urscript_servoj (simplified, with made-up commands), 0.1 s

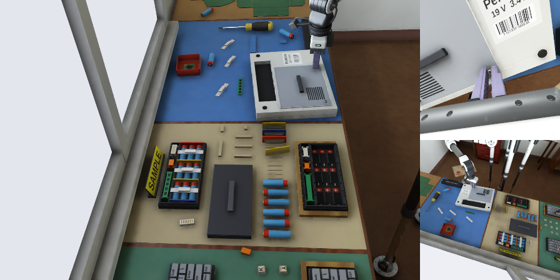R joints 38 94 -98 132 -92 81 -119, 556 167 815, 1 0 -100, 55 -84 0, 8. Torso joints 590. Base. Camera -135 1232 1679, 56 -46 -69, -69 -72 -8
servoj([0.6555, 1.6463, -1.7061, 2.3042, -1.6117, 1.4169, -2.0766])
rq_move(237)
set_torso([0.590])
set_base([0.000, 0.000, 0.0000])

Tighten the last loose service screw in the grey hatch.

servoj([0.6603, 1.6408, -1.7037, 2.3064, -1.6155, 1.4172, -1.5070])
rq_move(254)
